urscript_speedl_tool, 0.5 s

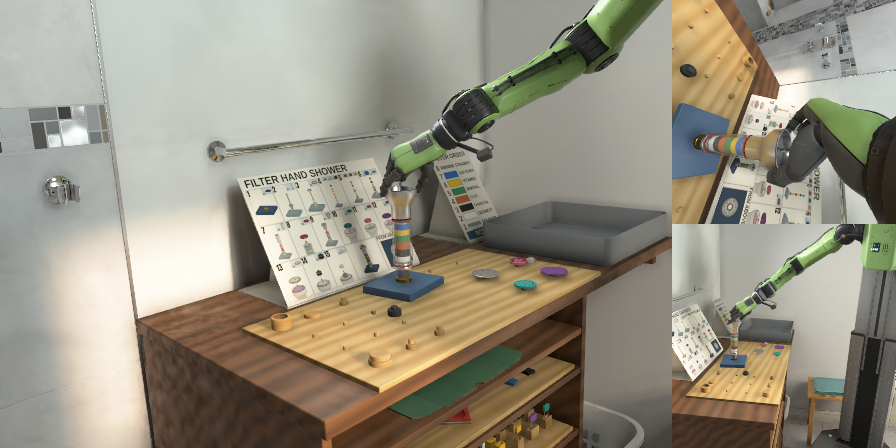R 125 198 1238, -23 75 63, -94 0 -34, 43, tips 15 7 125, 15 86 126, 7 44 74, -10 40 65. Base. Camera 427, -1 21 98, 100 6 0

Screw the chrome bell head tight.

speedl(in_tool([-0.002, 0.001, 0.002, 0.28, 0.07, 0.35]), a=5)
rq_move(186)
set_thumb([0.000, 0.021, -0.003])
set_index([0.000, -0.018, -0.003])
set_middle([0.000, 0.000, -0.007])
set_ring([0.000, 0.000, -0.008])
set_base([0.000, 0.000, 0.000])
